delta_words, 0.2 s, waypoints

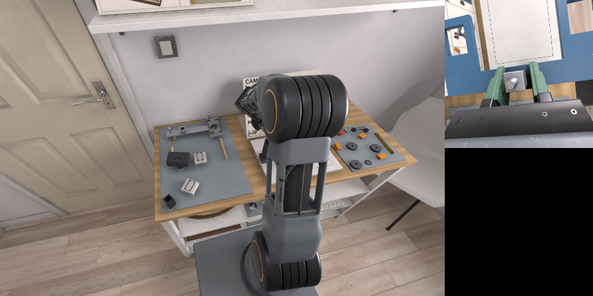R 199 514 534, 61 78 15, 24 0 -97, 32. Base. Head -15 50. Camera 738, 0 77 64, 100 0 0

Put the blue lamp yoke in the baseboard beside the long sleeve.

R left 3 down 19 near 1 tipaway 1 tipright 7 close 2 E500500
